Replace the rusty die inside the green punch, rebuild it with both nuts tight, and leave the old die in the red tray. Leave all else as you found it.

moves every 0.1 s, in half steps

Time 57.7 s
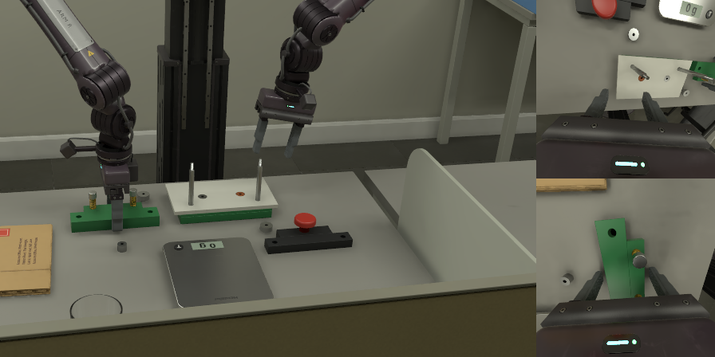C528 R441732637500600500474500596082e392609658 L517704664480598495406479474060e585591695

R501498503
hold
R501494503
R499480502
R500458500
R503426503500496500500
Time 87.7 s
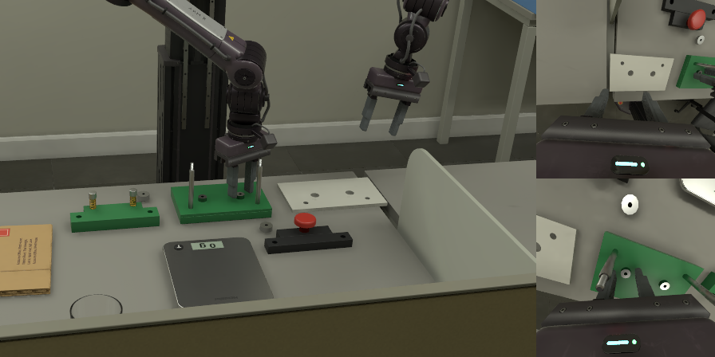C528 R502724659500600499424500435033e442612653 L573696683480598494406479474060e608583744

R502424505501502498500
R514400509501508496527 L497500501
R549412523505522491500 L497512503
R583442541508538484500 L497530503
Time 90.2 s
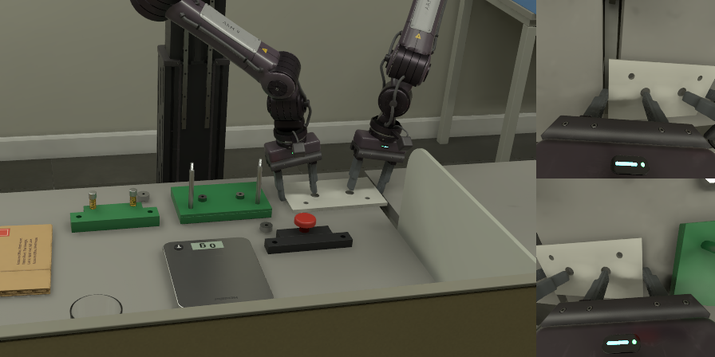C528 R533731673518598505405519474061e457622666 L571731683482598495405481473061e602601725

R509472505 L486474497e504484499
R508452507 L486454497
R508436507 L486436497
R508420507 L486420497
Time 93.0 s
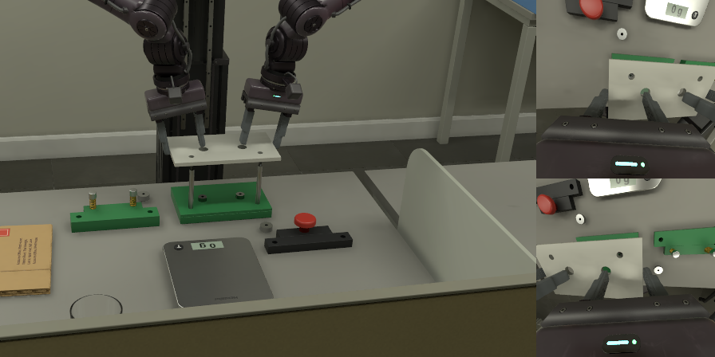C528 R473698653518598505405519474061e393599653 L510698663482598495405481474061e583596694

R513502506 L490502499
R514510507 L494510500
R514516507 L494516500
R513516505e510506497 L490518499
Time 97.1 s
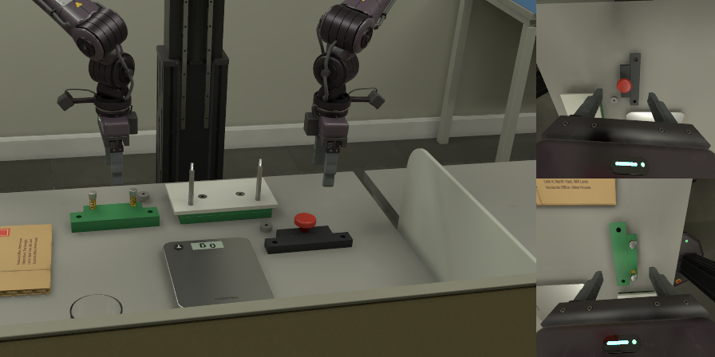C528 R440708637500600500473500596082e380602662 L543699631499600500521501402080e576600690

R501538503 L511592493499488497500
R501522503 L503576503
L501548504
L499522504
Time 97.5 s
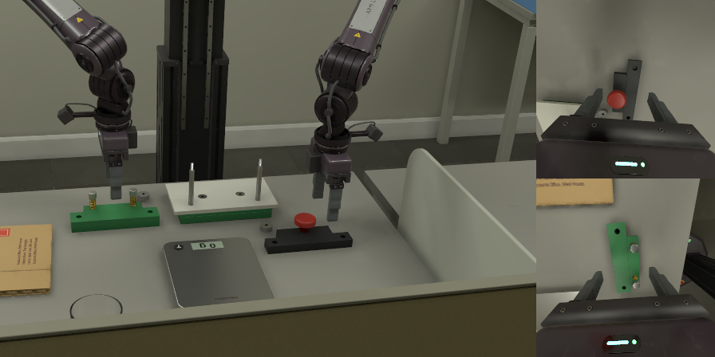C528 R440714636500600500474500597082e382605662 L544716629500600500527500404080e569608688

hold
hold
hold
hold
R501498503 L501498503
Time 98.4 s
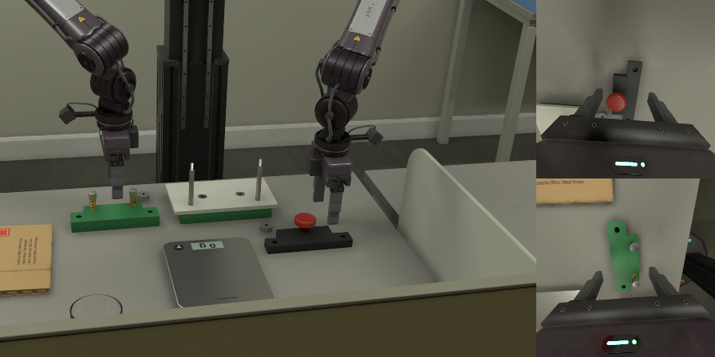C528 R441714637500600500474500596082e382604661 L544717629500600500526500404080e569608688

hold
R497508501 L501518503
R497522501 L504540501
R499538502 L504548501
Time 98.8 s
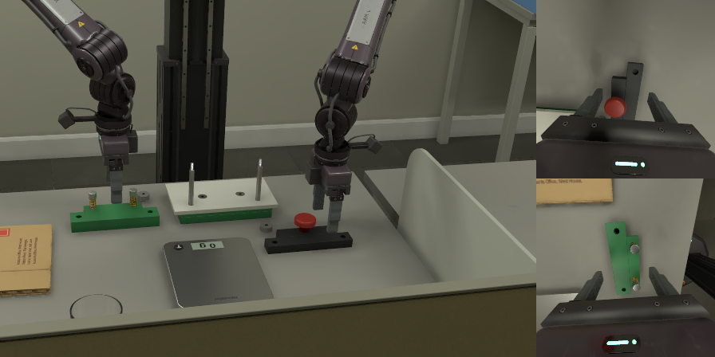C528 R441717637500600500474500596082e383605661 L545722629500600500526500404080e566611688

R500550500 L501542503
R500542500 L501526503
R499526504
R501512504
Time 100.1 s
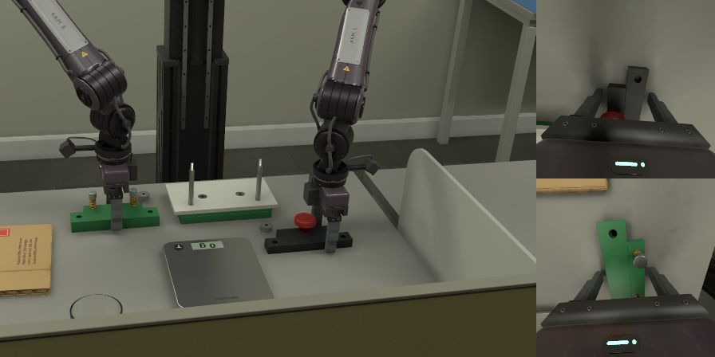C528 R440731636500600500474500596082e389613661 L545732629500600500526500404080e557617687

R501498503
R501498503500498500460 L501498504500500500460
R501498503500500500460 L501498504500500500460
R502498501500500500460 L501496504500500500460
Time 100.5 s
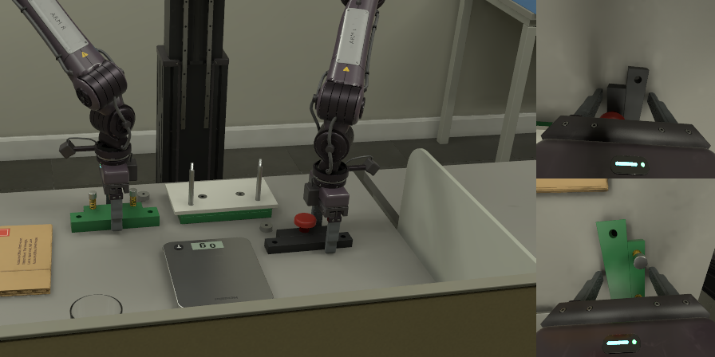C528 R440731636500600500473500596082e389613661 L545733629500600500526500404080e557617687

hold
R501498503500500500460
R501498503500500500460 L501498504500500500460
R501498503500500500490 L501498504500500500490
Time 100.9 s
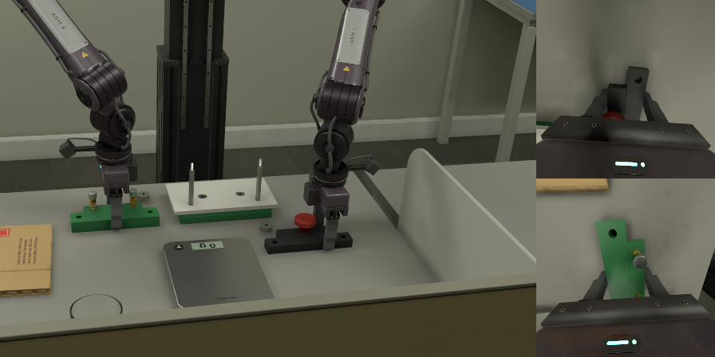C528 R440731636500600500473500596062e389613661 L545732629500600500526500404059e557617687

R501498503500500500490 L501498504500500500490
R501498503500500500490 L501498504500500500490
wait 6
L501500504
hold
L500500506
hold
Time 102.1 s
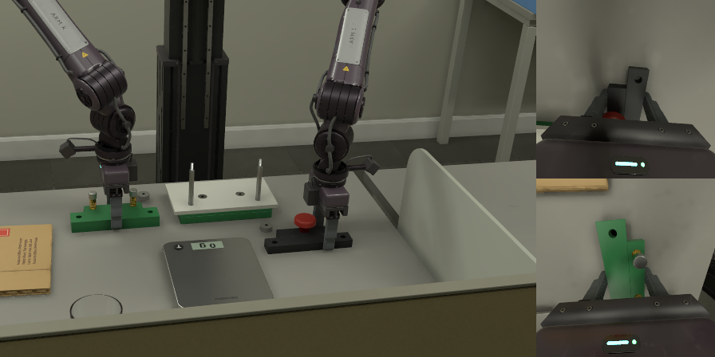C528 R440731636500600500473500596062e389613661 L545732629500600500526500404059e557617687

hold
R501478503 L501480504
R501454503 L501454504
R501414498 L501420503e555454500
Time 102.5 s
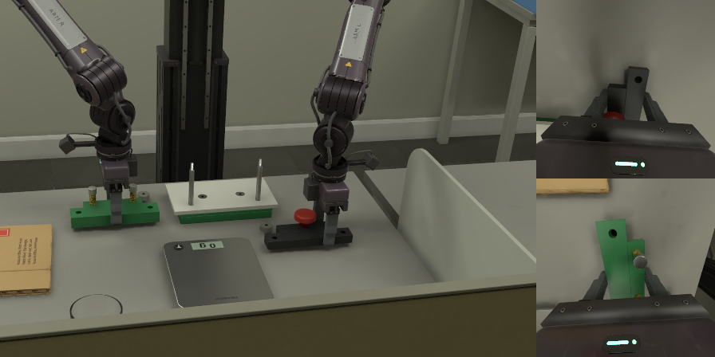C528 R441727636500600500473500596062e387611661 L545728629501600500526500404059e562615688

R501382503e465446496 L502394505e559442499
R505370504e472444497 L502386505e550442502
R514378507e483454494 L501390504
R549412517e515478480 L499414502
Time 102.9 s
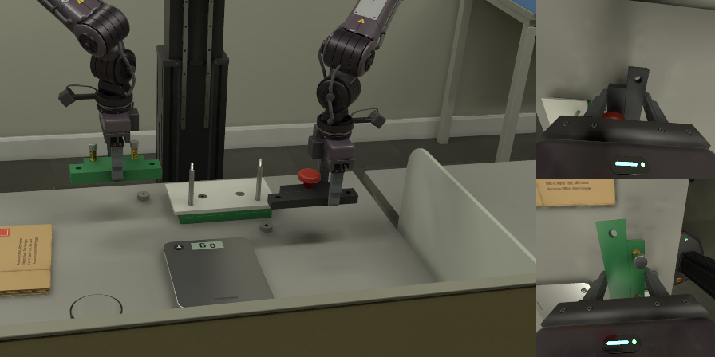C528 R442702637500600500473500596062e380599662 L545705630500600500526500404059e575602689

R586446526e553502463 L501442503
R610474532e579518455 L502472501
R620488533e595514452
R618494537e609506455
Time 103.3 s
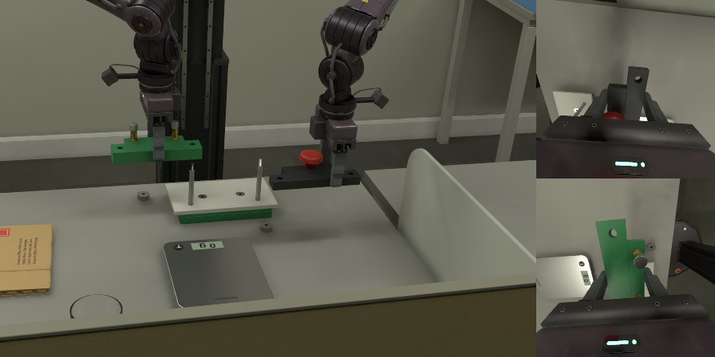C528 R463695643500600501473499596062e395601653 L545698630500600501526500404059e577599689

R617494536e616494460
R614496537e616494470
R606498535e615490480
R574506526e585494492 L499496504
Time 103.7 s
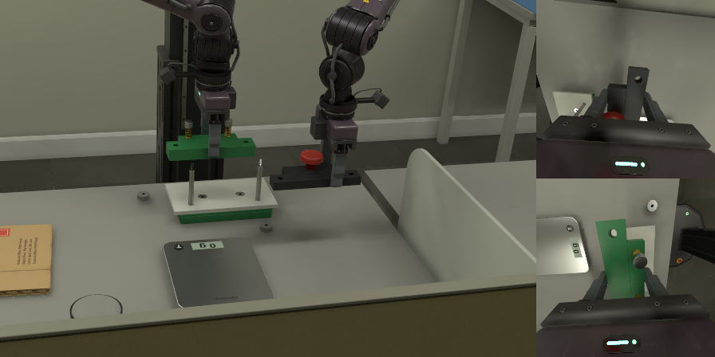C528 R489696650500600500473500596062e420600646 L545698630500600500526500404059e577599690

R540514514e549504500
R514510507e520506503
hold
hold
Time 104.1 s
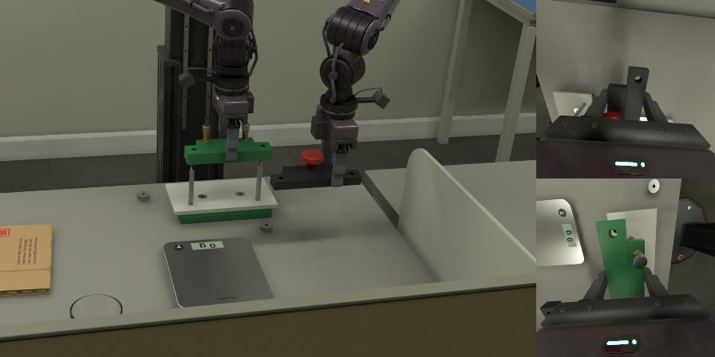C528 R495698652500600500473500596062e427601646 L545698630500600500526500404059e577598690

hold
hold
hold
hold
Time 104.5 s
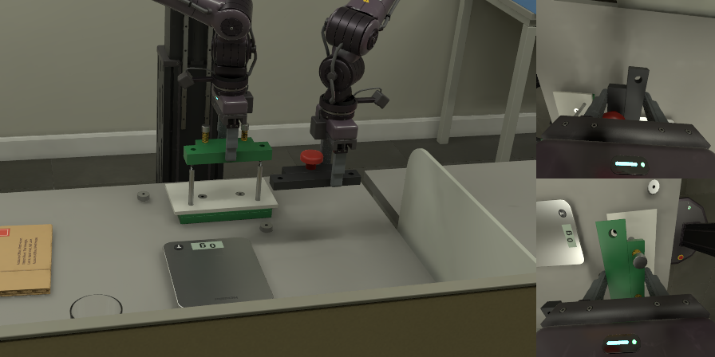C528 R494698652500600500473500596062e426601646 L545698630500600500526500404059e577599690

R496496501 L497496501
hold
L497496501
hold
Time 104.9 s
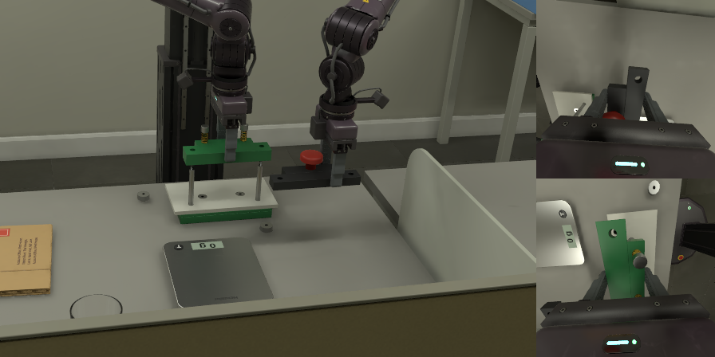C528 R494699652500600500473500596062e426601646 L545698629500600500526500404059e577599689

hold
R499504502
R499514504498502499500
R497518503
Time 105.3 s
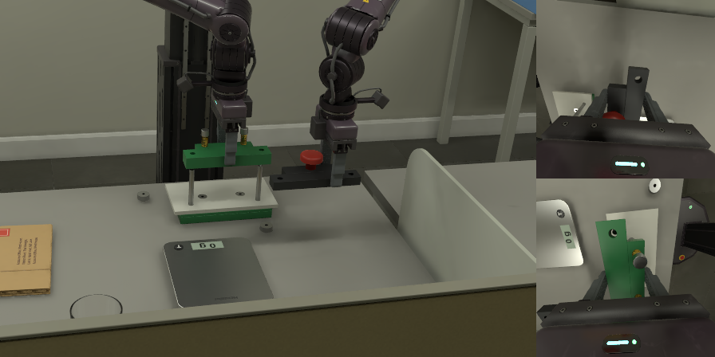C528 R494701652500600500474500597062e426602647 L545698629500600500526500404059e577599689

R497514501
R499512502
R499508502
R499502502
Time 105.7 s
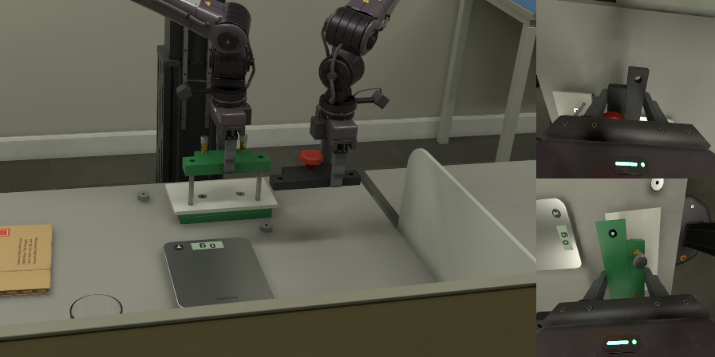C528 R494705652500600500474500597062e427604647 L545698629500600500526500404059e577599689

hold
hold
hold
R497510503
R497528503
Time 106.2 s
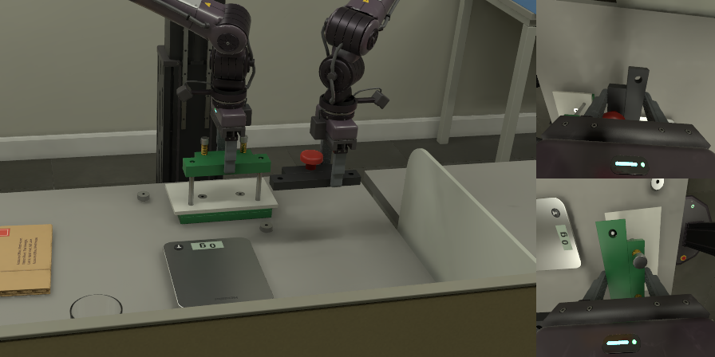C528 R494706652500600500474500597062e427605648 L545698629500600500526500404059e577599689

R499548502
R499560502
R497554501
R499540504
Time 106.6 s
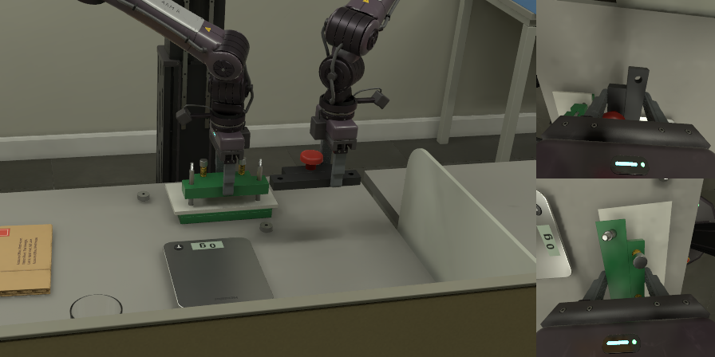C528 R494719652500600500474500597062e430611651 L545698629500600500526500404059e577599689

R499524502
R499514502
R499504504500500500500
hold
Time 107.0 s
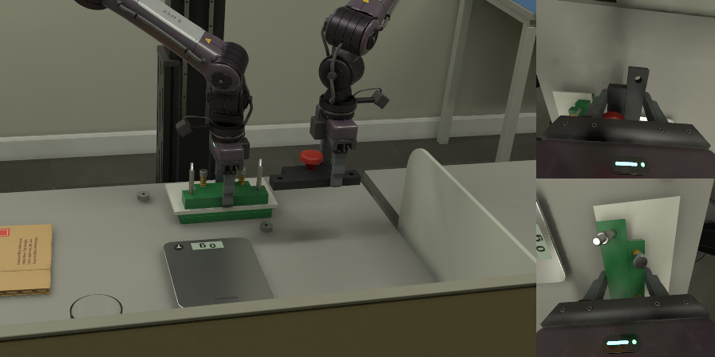C528 R494723652500600500474500597062e431614652 L545698629500600500526500404059e577599689

R497496501
hold
R497500501500500500520
hold
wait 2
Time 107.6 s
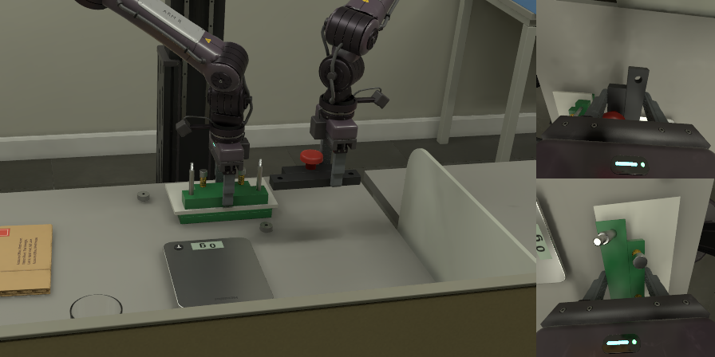C528 R494723652500600500474500596067e431614652 L545698630500600500526500404059e577599689

hold
hold
R499496504
R499480504e503486492
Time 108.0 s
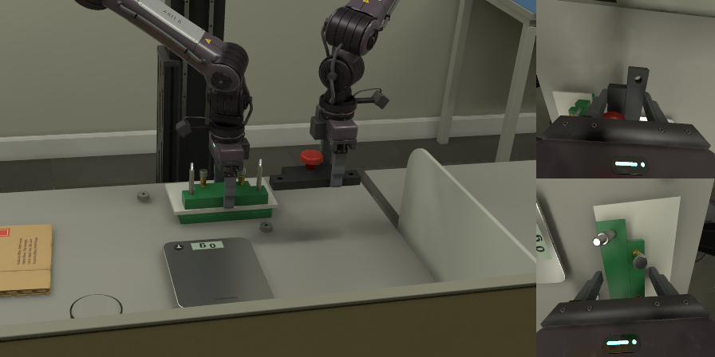C528 R494723652500600500474500596082e431614652 L545698630500600500526500404059e577599689

R497456501 L496496505
R498422499 L481496512
R495398502500498500460 L459496526
R472402507500486500460 L427494545
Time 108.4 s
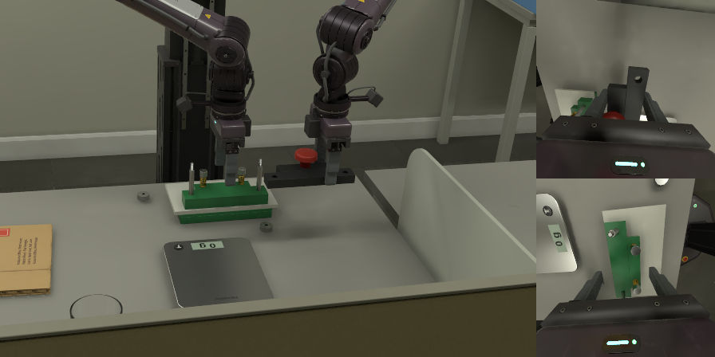C528 R494708652500600500473500596082e427606648 L541698632500600500526500404059e577599690

R445422513500472500460 L404494558
R411452520500454500500e422454492 L392494566
R383480525500440500470 L390494568e468512483
R376500527502434501500 L391496564e459498473
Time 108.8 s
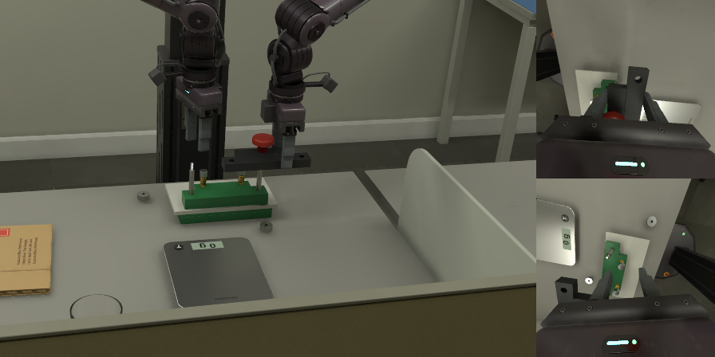C528 R476697656501600499443501582042e409596646 L519697646500600500526500404059e573602688

R381518526501436503500 L399500560e452492468
R404554522500448500500 L430508543e460494476
R432588519500462500500 L464516526e473502486
R462606512499478502500 L487512513e487504495
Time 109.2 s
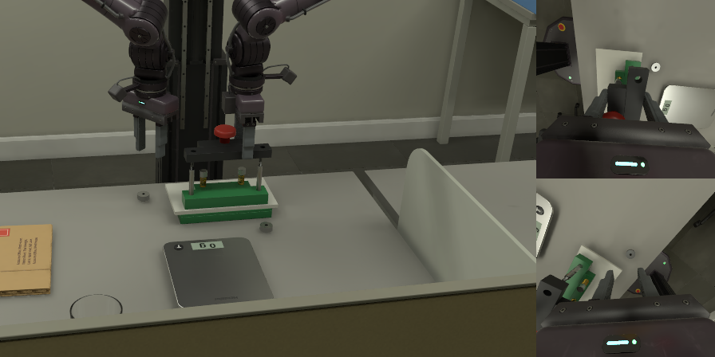C528 R454708661501600500416500554042e393596652 L502699655501600500526500404059e564602683

R483608505499490502500
R495582502500496500500
R499552504
R501522503
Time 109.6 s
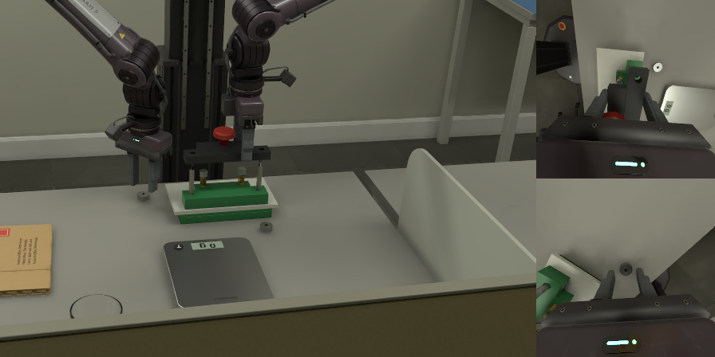C528 R452727661500600501413499549038e397606654 L502700655500600500526500404059e564602683

R499506502498500499500
L499498502
hold
hold
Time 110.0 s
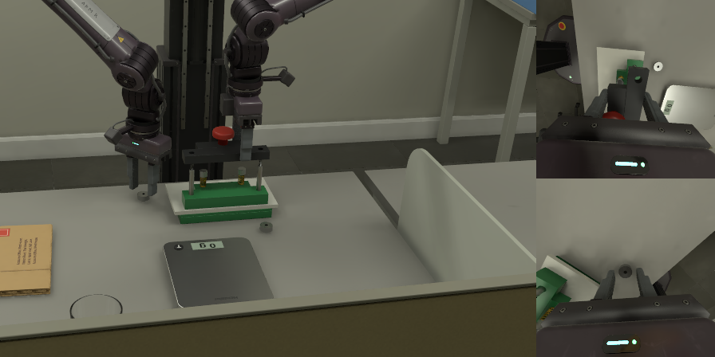C528 R452728661500600500413500549038e397606654 L502700655500600500526500404059e564602683

hold
R501496503
R503496503 L503498503
hold
hold
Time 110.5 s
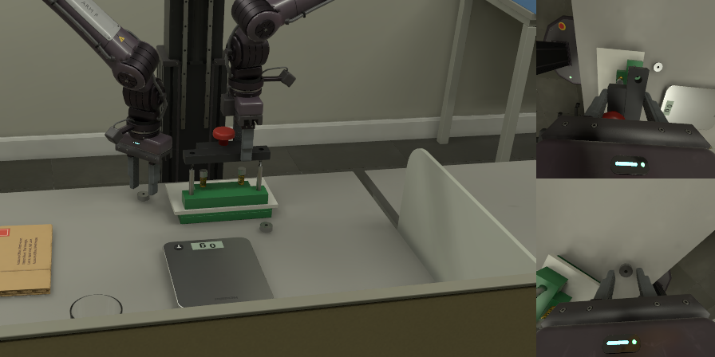C528 R452728661500600500413500549038e397606654 L502700655500600500526500404059e564602683

hold
L502506501
L502516501
L500520500
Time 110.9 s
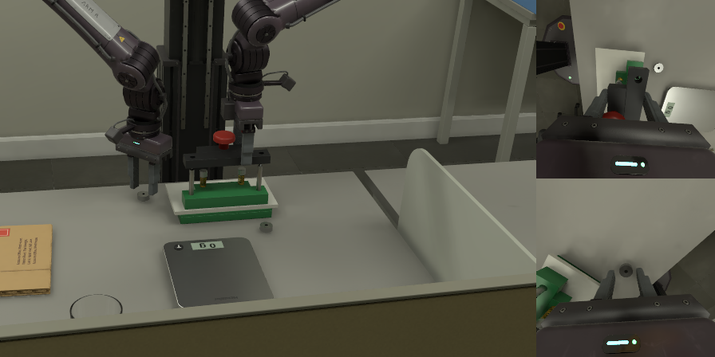C528 R452728661500600500413500550038e397606654 L502702655500600501526500404059e563603683

L500516500
L501514503
L501512504
hold
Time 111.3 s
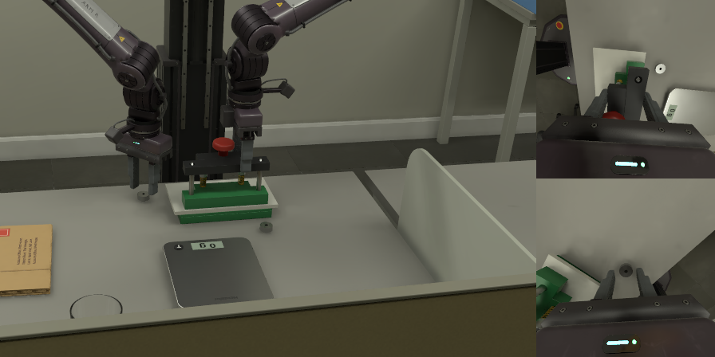C528 R452728661500600500413500549038e397606654 L502706655500600500526500404059e562605683

hold
hold
L501504503
L501510503
L501512503
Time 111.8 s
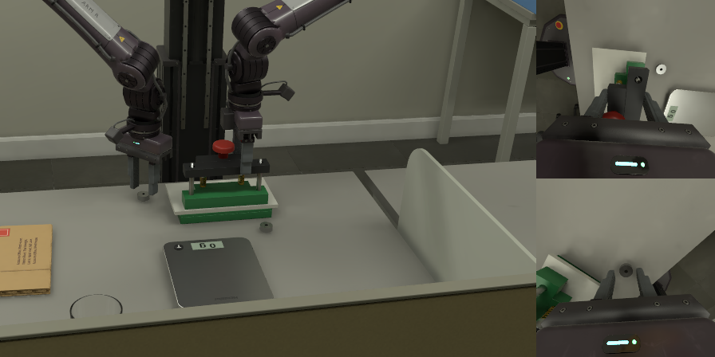C528 R452728661500600500413500549038e397606654 L502707655500600500526500404059e562606684

L501512503498500499520
L501508503
hold
hold
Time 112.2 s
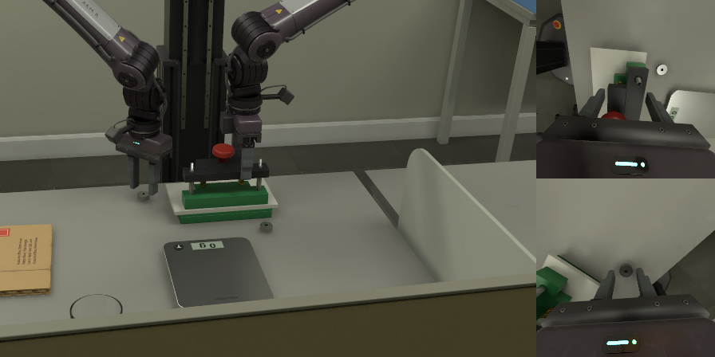C528 R452728661500600500413500550038e397606654 L502709655500600500526500404079e562607684

hold
hold
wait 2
L501482503
L501462503
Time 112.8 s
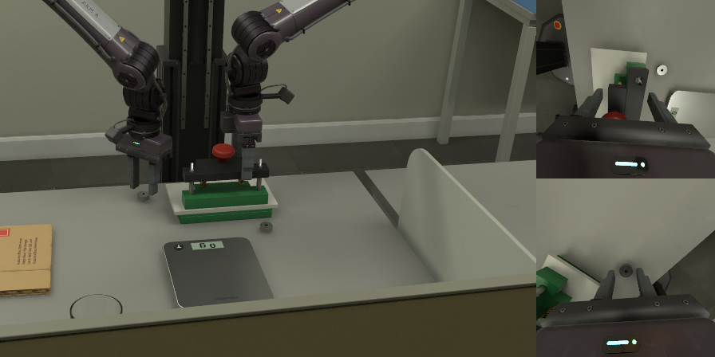C528 R452728661500600500413500550038e397606654 L502708655501600500526500404079e562606684

L500436500500498500500
L503420497500490500460e516458491
L513432487500462500460e513446487
L524452474500432500460e511450491
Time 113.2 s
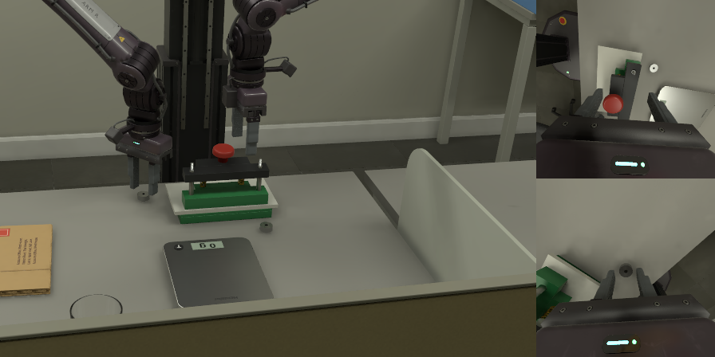C528 R452728661500600500413500549038e397606654 L503695654500600499534499406079e565597682

L529474466502412501462e509476499
L532490462500402500500e509502505
L534498463500400500500e508514507
L533506465500402500500e503508503
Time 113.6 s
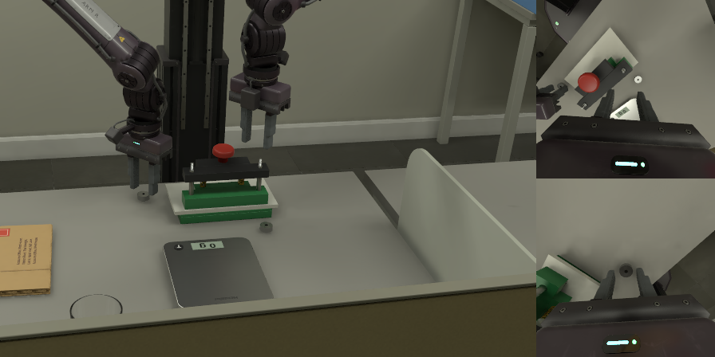C528 R452728661500600500413500549038e397606654 L510690645500600500590500456037e568596683

L531530464500404500500e492512499
L526558467498414499500e484534503
L521588477498438499500e476558509
L515608488500462500500
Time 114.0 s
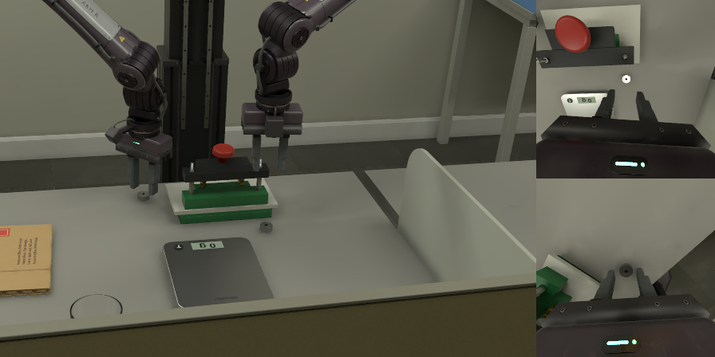C528 R452728661500600500413500550038e397606654 L515700638500600500599500514037e565603684

L508614496499482502500
L502606501497494501500
L499578502
L499546502
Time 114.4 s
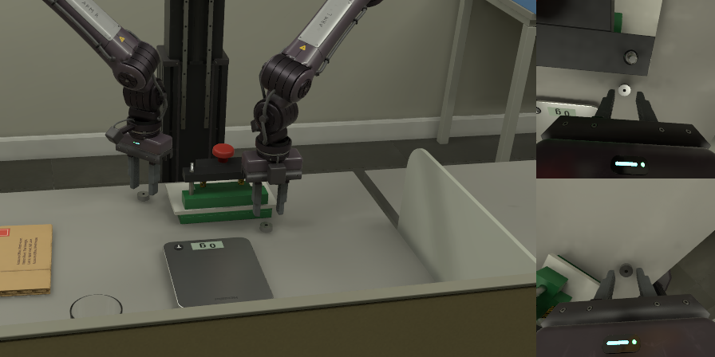C528 R452728661500600500413500549038e397606654 L517725637500600500596500527037e556615686

L501520503
L501506504
hold
hold
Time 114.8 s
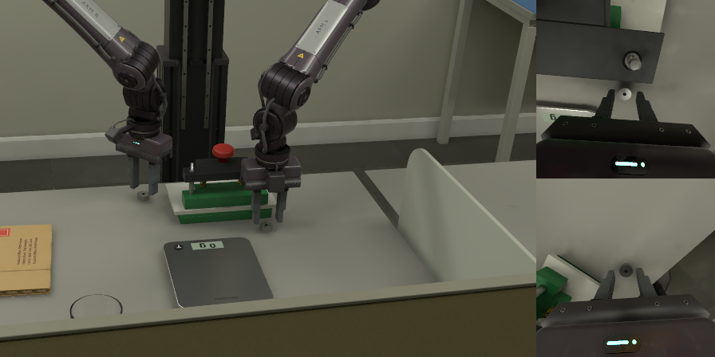C528 R452728661500600500413500550038e397606654 L517728637500600500596500526037e554616686

R500508500 L499506502
R500518500 L500516500
R499522502 L500520500
R501518504 L500518500
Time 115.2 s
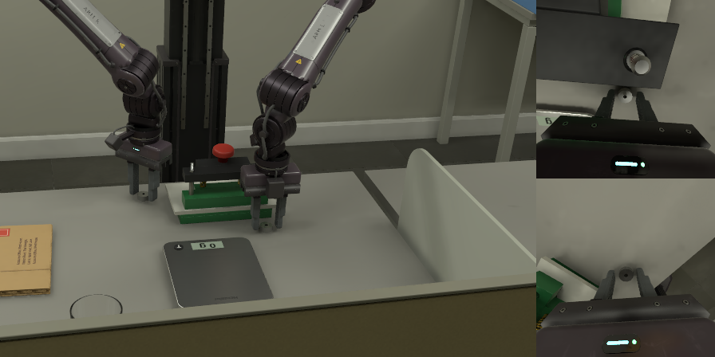C528 R452731661500600500413500550038e399608654 L517731636500600500597500526037e552618686

R501510503 L500510500
hold
hold
R499498502500500500463 L501498504500500500463
hold
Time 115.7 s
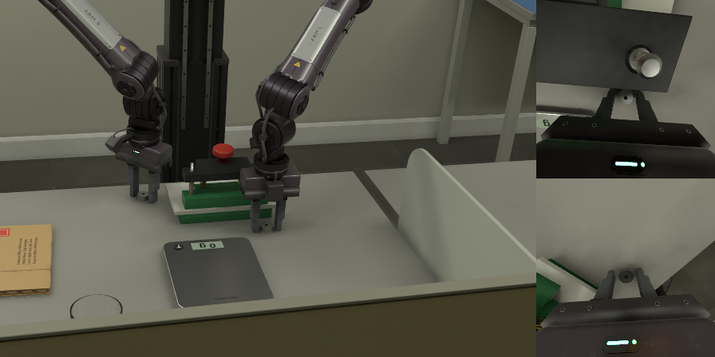C528 R452733661500600500413500549038e399609654 L517733636500600500597500526037e550619686

hold
hold
hold
hold
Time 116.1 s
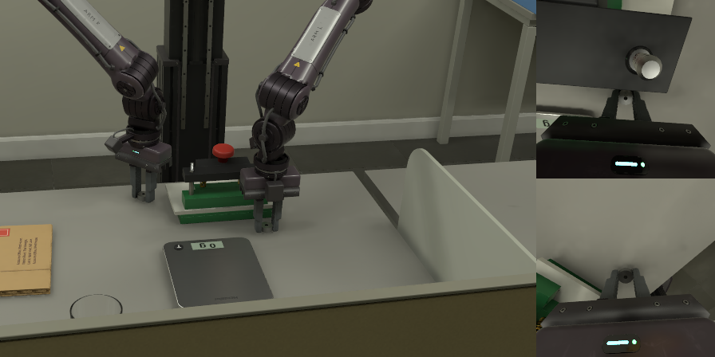C528 R452733661500600500413500549025e399609654 L517733636500600500597500526023e550619686

hold
hold
R501482503
R501462503500492500500
R501440503500468500500
